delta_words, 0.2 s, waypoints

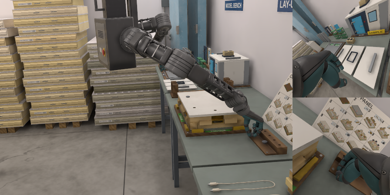R 492 627 1319, 0 100 1, 100 0 5, 9, tips 15 29 125, 23 54 125, 6 52 125, -10 41 59. L 106 482 2292, 1 100 0, -51 1 -86, 30, tips 15 -24 124, 21 -69 125, 4 -69 125, -13 -69 122. Base. Camera 657, -2 30 95, 100 6 0

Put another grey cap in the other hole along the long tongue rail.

R up 24 close 9t500507498i500497499m500497498r500500500 L right 1t500500500i500499500m500500500r500500500 B500500500
